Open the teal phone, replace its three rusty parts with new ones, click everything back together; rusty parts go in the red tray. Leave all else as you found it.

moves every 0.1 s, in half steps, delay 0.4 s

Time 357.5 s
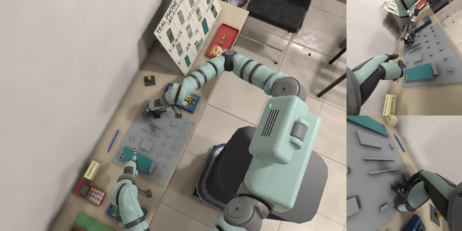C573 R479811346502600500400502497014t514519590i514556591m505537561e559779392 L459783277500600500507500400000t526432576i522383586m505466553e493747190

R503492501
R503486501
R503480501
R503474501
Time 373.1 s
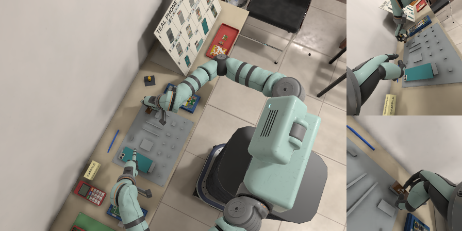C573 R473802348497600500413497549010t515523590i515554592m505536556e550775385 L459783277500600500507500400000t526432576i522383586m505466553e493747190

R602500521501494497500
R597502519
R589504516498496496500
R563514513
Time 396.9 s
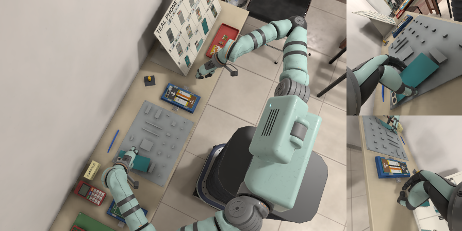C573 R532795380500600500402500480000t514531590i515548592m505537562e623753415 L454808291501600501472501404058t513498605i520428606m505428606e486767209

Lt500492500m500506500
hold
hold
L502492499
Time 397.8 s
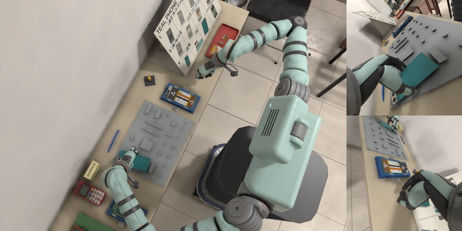C573 R532795380500600500402500480000t514531590i515548592m505537562e623753415 L454808291501600501472501404056t513496605i520427605m505427605e486767209

L502480499
hold
hold
hold
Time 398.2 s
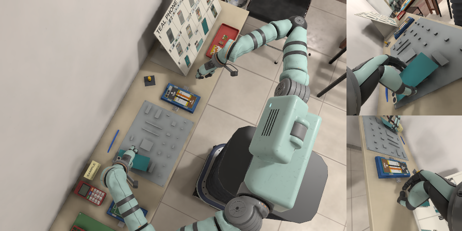C573 R532795380500600500402500480000t514531590i515548592m505537562e623753415 L454804291501600501472501404056t513496605i520427605m505427605e485765209

hold
L517490518500502500500
L533482542500504500500
L546486561500504500500
L557494575502506499500
L560496582503506501500
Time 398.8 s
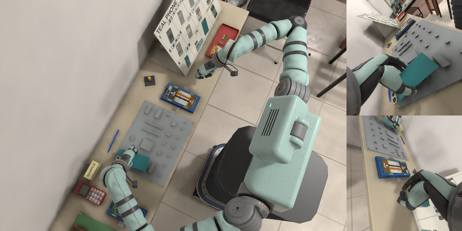C573 R532795380500600500402500480000t514531590i515548592m505537562e623753415 L454802291501600501472501404056t513496605i520427605m505427605e485764209

L560496582503504501500
L559496581502504499500
L559496581502506499500
L561496580503506501500t501491500i499505500m500504499
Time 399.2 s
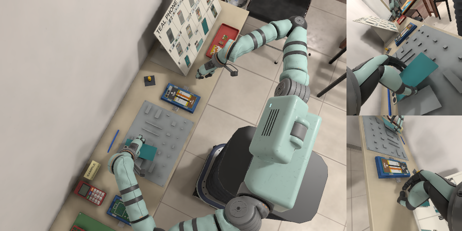C573 R532795380500600500402500480000t514531590i515548592m505537562e623753415 L463800303501600501469501405056t513496605i520427605m505427605e483764216

L561496580503506501500
L559496581
L559498581502504499500
L559498581503506501500
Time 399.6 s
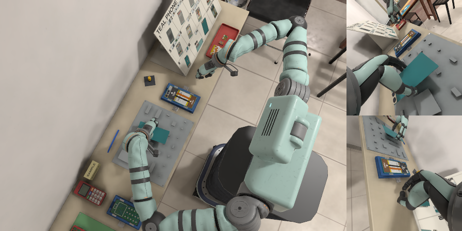C573 R532795380500600500402500480000t514531590i515548592m505537562e623753415 L476800322501600502465502406056t513496605i520427605m505427605e481766230

L559496581503506501500
L558496577503506501500
L554500570
L541510551503502501500
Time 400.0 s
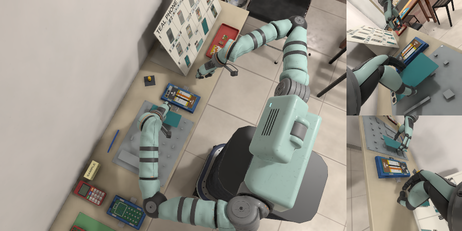C573 R532795381500600500402500480000t514531590i515548592m505537562e623753415 L489800340501600502462502408056t513496605i520427605m505427605e482766247

L526516532
L510510513502502499500
hold
hold
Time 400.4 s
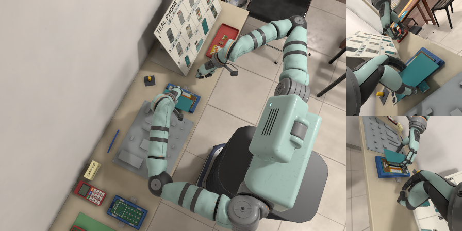C573 R532795381500600500402500480000t514531590i515548592m505537562e623753415 L502800358501600503458503409056t513496605i520427605m505427605e487766264

L501496497
hold
L502500499496500500500
L501502497490500498500
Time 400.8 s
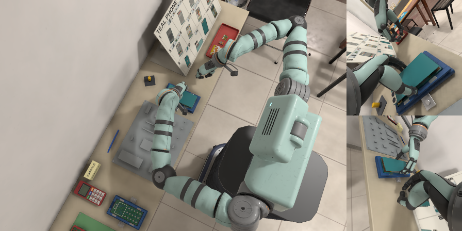C573 R532795381500600500402500480000t514531590i515548592m505537562e622753415 L506803362501600504456504410056t513496605i520427605m505427605e489767268

L501502497
L501502497
hold
L501498497
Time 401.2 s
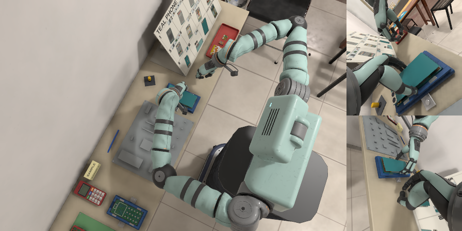C573 R532795381500600500402500480000t514531590i515548592m505537562e623753415 L506803363501600501457502410056t513496605i520427605m505427605e489767269

hold
hold
Lt500493500i500503500m500503500
Lt500498500i500501500m500501500
Lt500501500i500499500m500499500
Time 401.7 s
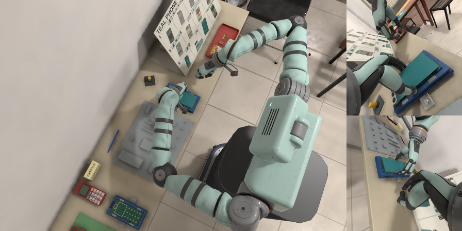C573 R532795381500600500402500480000t514531590i515548592m505537562e623753415 L506804363502600499457500410056t513496605i520427605m505427605e490767270

Lt500501500i500499500m500499500
Lt500502500i500498500m500498500
Lt500502500i500497500m500497500
Lt500504500i500496500m500496500
Lt500502500i500496500m500496500
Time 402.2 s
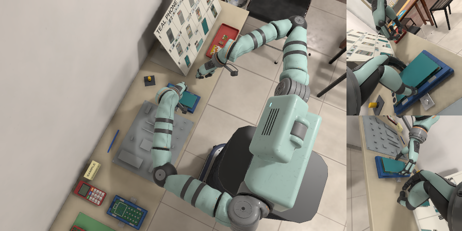C573 R532795381500600500402500480000t514531590i515548592m505537562e623753415 L506804363502600499457500410058t513497604i520427605m505427605e490767270

hold
hold
hold
hold
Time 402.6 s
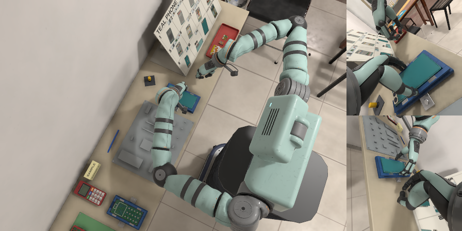C573 R532795381500600500402500480000t514531590i515548592m505537562e623753415 L506804363502600499457500410063t513500604i520424605m505424605e490767270

L501490497t500494500i500505500m500506500
L501482497t500489500i500510500m500511500
L503484497t500488500i500511500m500512500
L503490497t500488500i500511500m500512500
L503492497501502502500t500497500i500501500m500502500
L503492497t501481497i499509499m500509498
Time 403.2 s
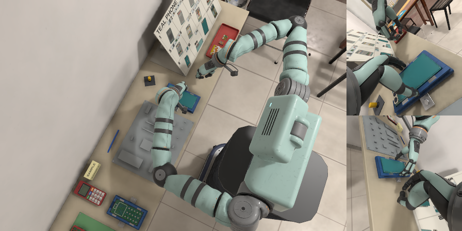C573 R532795381500600500402500480000t514531590i515548592m505537562e623753415 L506804363502600499457500410065t513500605i520422606m505422605e490766270

Lt500498500i500505500m500503500
L501494497t499500500i500502500m500501500
L503492497t501485496i500509498m500509498
L503492497501500502500t500501500i501500500m500500501
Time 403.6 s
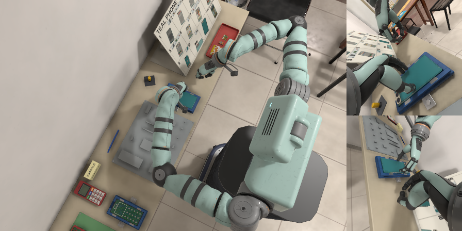C573 R532795381500600500402500480000t514531590i515548592m505537562e623753415 L506802363501600500456500410039t513487605i520434606m505436605e490765270

L503492497m500499501
L503492497i500496501
hold
hold
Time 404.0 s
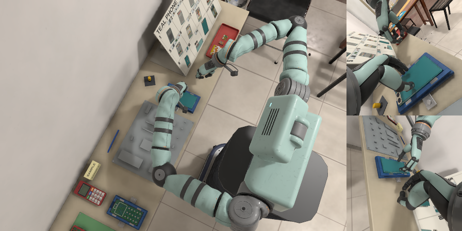C573 R532795381500600500402500480000t514531590i515548592m505537562e623753415 L506801362501600500456500410027t513479604i520440605m505440604e489765270

hold
L500510496500498500500
L498520496
L499516498
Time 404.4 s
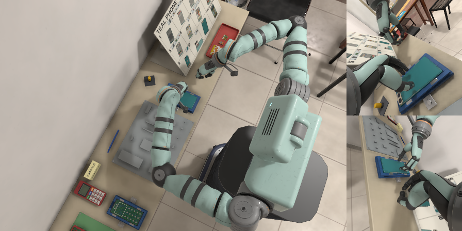C573 R532795381500600500402500480000t514531590i515548592m505537562e623753415 L506800362500600500456500410030t513482604i520439605m505439605e489764270

L501508497
L503504497
L501504497
L501504497501498502500
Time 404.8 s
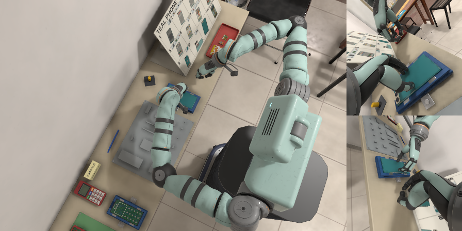C573 R532795381500600500402500480000t514531590i515548592m505537562e623753415 L506803362500600500457500410031t513482604i520439605m505439605e489766270

Lm500499500
L500504496500498500500
Lt500500501
Li501500500
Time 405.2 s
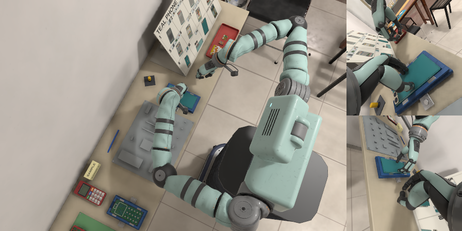C573 R532795380500600500402500480000t514531590i515548592m505537562e623753415 L506804362500600500457500410031t513483604i520439605m505439605e490766270

hold
L501506497
hold
L501510497
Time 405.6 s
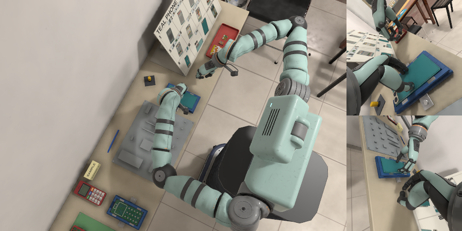C573 R532795381500600500402500480000t514531590i515548592m505537562e623753415 L506804362500600501458501409031t512482604i520439605m505439605e489767269

L501514497t501501500
L501520497i500499500
L500522496
L500522496
L498520496
L498512496i500499501
L498502496t502501501
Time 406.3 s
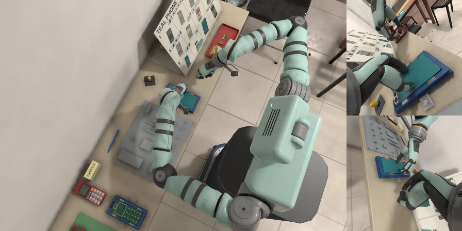C573 R533795380500600500402500480000t514531590i515548592m505537562e622753415 L506804362500600500458500409031t512483604i520440605m505439605e490767270

L501490497m501500501
L501480497
L503472497t501500500
L502476495t500499500
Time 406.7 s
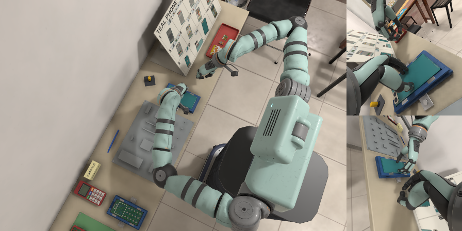C573 R533795380500600500402500480000t514531590i515548592m505537562e622753415 L506804362500600500458500409031t512482604i520439605m505439605e490767270

L502486495500498500500t499499499m499500499
L501494497
Li500501500
hold
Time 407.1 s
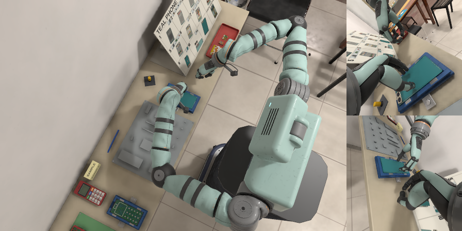C573 R532795381500600500402500480000t514531590i515548592m505537562e623753415 L506800362500600500458500409032t514483605i520438606m506438606e489765270

L501498497
L501512497500504500500
L501524497500506500500
L501520497
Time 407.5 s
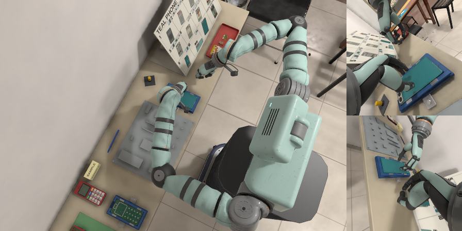C573 R532795381500600500402500480000t514531590i515548592m505537562e623753415 L506799362500600500459500409031t513482604i520438606m505439605e489764270

L501510497
L501504497
L501506497
L501506497500498500500
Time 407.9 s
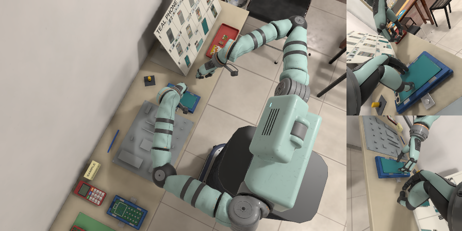C573 R532795381500600500402500480000t514531590i515548592m505537562e623753415 L506803362500600500456500410031t513482604i520439606m505439605e489766270

L498506496500496500500
L498506496498494501500i500499499
L499504498498494501500
Lt501500501i500499500
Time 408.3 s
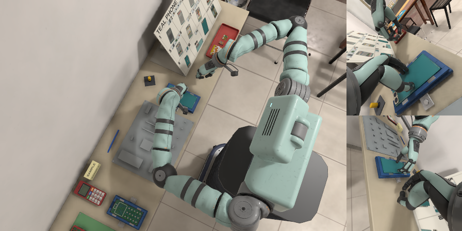C573 R533795380500600500402500480000t514531590i515548592m505537562e623753415 L506804362500600501456501410031t513483604i520440606m505439605e490767270

L501504497
L500500496t501494500i500502500m500502500
L501496497t501485497i499507499m500507499
L501488497t502484496i499508499m500508498
